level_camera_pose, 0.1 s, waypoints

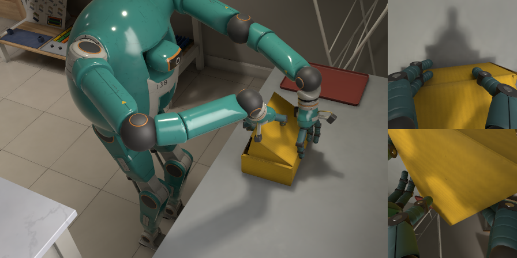R 157 901 978, 30 81 50, -95 21 23, 73, tips 0 -45 146, 12 46 146, -12 43 147. L 277 964 934, 5 99 -16, -55 -11 -83, 72, tips 0 45 145, 12 -44 147, -12 -44 147. Base. Camera 1835, -6 68 73, 100 8 0
R539725494530581550405521523073t500500500i500500500m500500500 L569741484505599484445489417072t500500500i500500500m500500500 B500500500

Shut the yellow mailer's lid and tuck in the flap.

R540730495526585546404519521059i500493500m500498500 L569741483505598482445488417072m500501500
